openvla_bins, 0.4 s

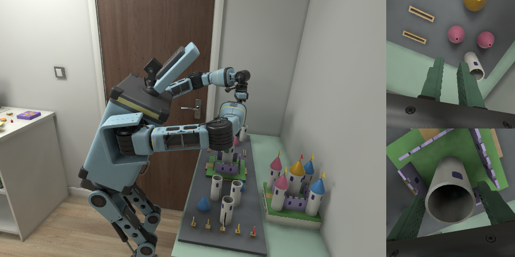R 184 96 1211, -5 91 40, 41 -35 84, 70. L 273 -106 1429, -5 92 40, -3 -40 92, 19. Base. Camera 1570, 5 -92 -40

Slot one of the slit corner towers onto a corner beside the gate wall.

128 102 109 128 130 129 163 128 128 128 128 128 128 45 128 128 128
